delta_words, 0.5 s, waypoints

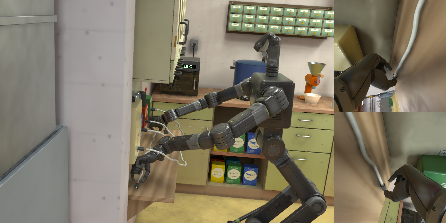R -25 758 2393, 10 67 74, -99 0 13, 16, tips 15 25 124, 15 68 126, 6 44 74, -10 40 66, -21 39 59. L -88 768 1645, -12 67 -73, 99 9 -7, 16, tips 15 -25 125, 15 -69 125, 6 -43 74, -10 -41 66, -21 -40 60. Base. Camera 794, 2 25 97, 100 -6 0

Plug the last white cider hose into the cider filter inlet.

R right 1 down 24 away 15 tipaway 0t500500500i500500500m500500500r500500500l500500500 L left 2 down 14 near 25 tipright 5 close 1t500500500i500500500m500500500r500500500l500500500 B500500500
